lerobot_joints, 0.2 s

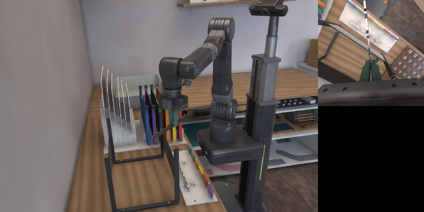R joints -50 21 76 1 85 10, 401 306 299, -2 -1 -100, -63 77 1, 4. Torso joints 378. Base. Camera 592 1194 766, -14 -91 -40, -98 17 -5
{"j1.pos": -49.7, "j2.pos": 20.6, "j3.pos": 75.5, "j4.pos": 0.7, "j5.pos": 85.0, "j6.pos": 10.4, "grip.pos": 3, "t1.pos": 377.9, "forward.pos": 0.0, "left.pos": 0.0, "turn_left.pos": 0.0}

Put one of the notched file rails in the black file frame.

{"j1.pos": -48.2, "j2.pos": 27.7, "j3.pos": 65.8, "j4.pos": 0.9, "j5.pos": 87.6, "j6.pos": 20.9, "grip.pos": 0, "t1.pos": 377.9, "forward.pos": -0.1, "left.pos": 0.0, "turn_left.pos": 0.0}
